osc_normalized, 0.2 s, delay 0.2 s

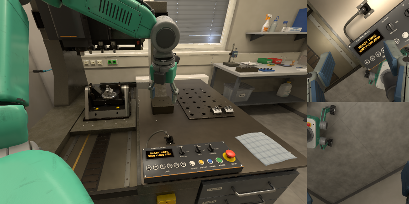R 360 -475 321, 0 0 -100, 0 -100 0, 116. L 438 344 252, 20 14 -97, 40 -91 -5, 70. Base. Head 45 28. Camera 107 64 468, 62 62 -48, 71 -71 0

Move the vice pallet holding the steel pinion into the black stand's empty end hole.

[0.000, 0.000, 0.000, 0.000, 0.000, 0.000, -1.00, -0.025, 0.294, -0.068, 0.033, -0.041, 0.076, -0.20, 0.000, 0.000, 0.000, 0.000, 0.000]
